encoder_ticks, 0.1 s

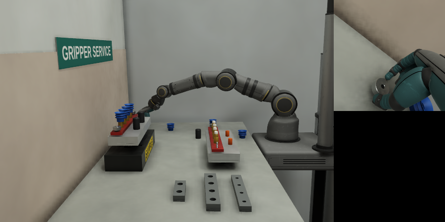R joints 10 60 -10 48 14 31 -6, 711 -162 21, 8 -2 -100, 96 -26 9, 18, tips 13 18 104, 13 61 105, 5 36 62. Torso joints 488. Base. Camera 437 1407 413, 9 -98 -20, -100 -9 -3
2167,2732,1931,2595,2202,2396,1980,18,13,18,104,13,61,105,5,36,62,488,0,0,2048

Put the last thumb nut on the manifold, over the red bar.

2167,2737,1933,2598,2203,2388,1979,14,13,22,104,13,57,105,5,36,62,488,0,0,2048
